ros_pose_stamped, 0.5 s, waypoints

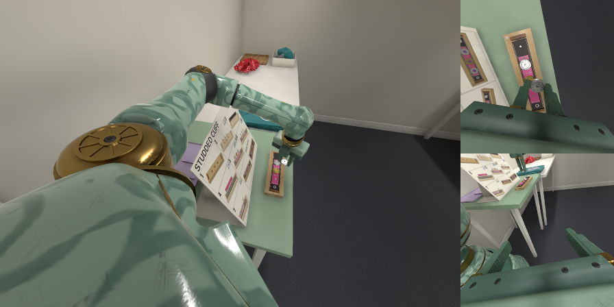R 276 -215 70, 42 81 -42, 89 -45 3, 110. L 515 347 95, 15 8 -99, 31 -95 -3, 29. Base. Head 60 45. Camera 109 71 570, 35 62 -70, 87 -50 0
right_pose: {position: {x: 0.2763, y: -0.2152, z: 0.0705}, orientation: {x: -0.712, y: -0.450, z: -0.465, w: 0.272}}
right_gripper: {position: 0.1100}
left_pose: {position: {x: 0.5149, y: 0.3466, z: 0.0951}, orientation: {x: -0.984, y: -0.155, z: -0.080, w: 0.029}}
left_gripper: {position: 0.0285}
base: {forward: 0.0000, left: 0.0000, turn_left: 0.000}
head: {pan: 1.049, tilt: 0.779}

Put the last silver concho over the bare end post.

right_pose: {position: {x: 0.2762, y: -0.2151, z: 0.0705}, orientation: {x: -0.712, y: -0.450, z: -0.465, w: 0.272}}
left_pose: {position: {x: 0.4710, y: 0.3331, z: 0.0553}, orientation: {x: -0.994, y: -0.109, z: -0.004, w: 0.001}}
left_gripper: {position: 0.0238}
